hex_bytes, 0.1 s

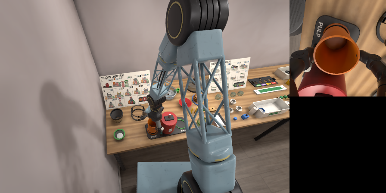R 62 851 481, -1 100 2, -45 -2 89, 75, tips 0 -53 176, 30 94 177, 0 46 178, -30 95 177. Base. Camera 984, 0 76 65, 100 0 0

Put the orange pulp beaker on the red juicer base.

8028008258008008009A1800800800800800800800800800800800800800800800
